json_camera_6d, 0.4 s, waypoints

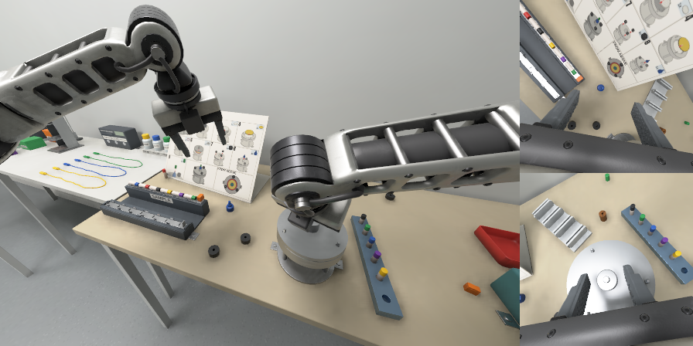R 114 89 362, 34 44 83, 81 31 -50, 50. L -130 -66 409, 4 54 84, 92 -36 18, 78. Base. Head 19 32. Camera 406, 0 -85 -52
{"right": {"position": [0.114, 0.089, 0.362], "rotation": [0.478, -0.843, 0.248, 0.808, 0.312, -0.500], "gripper": 0.050}, "left": {"position": [-0.130, -0.066, 0.409], "rotation": [-0.397, -0.764, 0.508, 0.917, -0.356, 0.181], "gripper": 0.078}, "base": [0.000, 0.000, 0.000], "head": [0.326, 0.551]}

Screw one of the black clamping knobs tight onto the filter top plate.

{"right": {"position": [0.179, 0.043, 0.321], "rotation": [0.483, -0.840, 0.249, 0.808, 0.318, -0.496], "gripper": 0.050}, "left": {"position": [-0.084, 0.039, 0.427], "rotation": [-0.949, -0.209, 0.236, 0.315, -0.671, 0.672], "gripper": 0.061}, "base": [0.000, 0.000, 0.000], "head": [0.326, 0.551]}
